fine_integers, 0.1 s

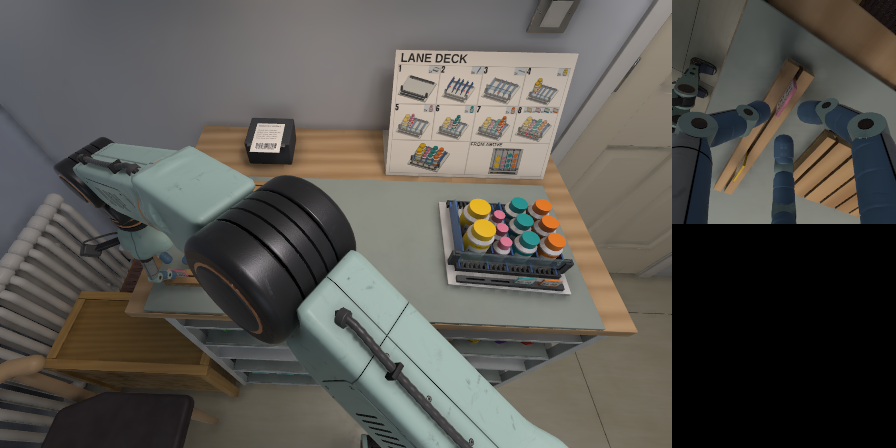R 350 551 935, -1 -1 -100, 100 1 -1, 27, tips 0 -22 147, 19 11 146, -19 11 146. Base. Head 3 54. Camera 46 214 1512, 59 3 -81, 5 -100 0
35044,55088,93488,22062,22307,-196,2708,0,-2156,14684,1861,1070,14642,-1880,1062,14626,0,0,0,507,9443

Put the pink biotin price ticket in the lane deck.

35081,55835,92963,22088,22320,-93,2722,0,-2166,14684,1874,1068,14638,-1893,1059,14622,1,0,-1,503,9442
